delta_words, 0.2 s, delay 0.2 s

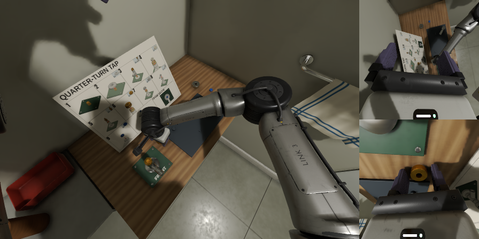R -90 554 201, 0 100 0, -90 0 44, 52. L -132 56 296, 50 70 52, 49 27 -83, 94. Base. Head -4 62. Camera 574, 0 88 48, 100 0 0

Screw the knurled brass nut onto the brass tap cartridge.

R down 7 tipaway 0 B500500500 E501500
